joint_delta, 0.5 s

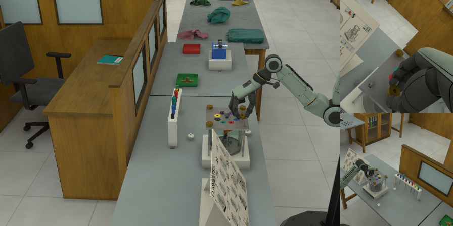R joints 43 0 131 15 -96 -19, 437 -237 251, 0 0 -100, 95 -31 0, 20, tips 20 37 148, 31 76 150, 8 76 150, -13 49 70. Torso joints 757. Base. Camera 1325 1107 1151, -32 -81 -49, -92 39 -3

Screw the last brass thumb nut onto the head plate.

R387488560379472659485t502520494i498490497m499490496r500503497 B500500500
